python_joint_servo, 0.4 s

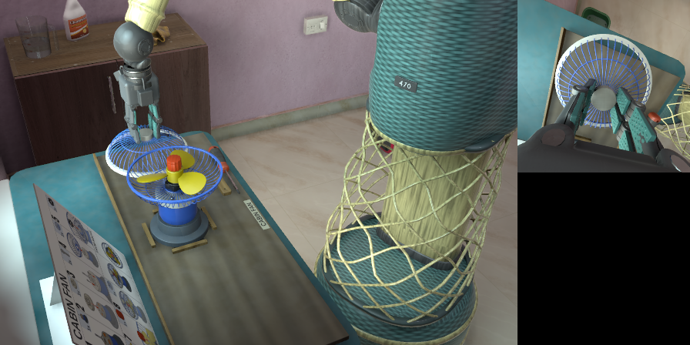R joints 147 21 -9 110 -21 -35 107, 668 -436 112, -1 0 -100, -94 33 1, 37. Torso joints 556. Camera 1384 552 864, -61 -53 -59, -66 75 2
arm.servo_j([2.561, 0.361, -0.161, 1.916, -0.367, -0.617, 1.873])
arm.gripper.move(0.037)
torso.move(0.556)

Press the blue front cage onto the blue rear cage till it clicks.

arm.servo_j([2.684, 0.311, -0.120, 1.879, -0.321, -0.792, 1.888])
arm.gripper.move(0.001)
